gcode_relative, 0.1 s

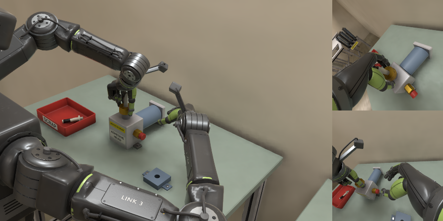R 491 -159 177, 0 82 -57, 100 1 0, 32, tips 15 23 124, 23 70 125, 7 70 125, -10 40 66, -21 39 60. L 498 24 135, 1 1 -100, -33 -94 -1, 50, tips 15 -14 124, 23 -79 125, 6 -79 126, -10 -40 66, -22 -39 59. Base. Camera -224 -738 755, 66 54 -51, 65 -76 5

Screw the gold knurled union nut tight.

T1 G91 G1 X0.5 Y0.2 Z-0.2 A0.0 B0.0 C0.0 S31.7
T2 G91 G1 X0.4 Y0.0 Z-0.7 A0.1 B0.1 C11.1 S49.9
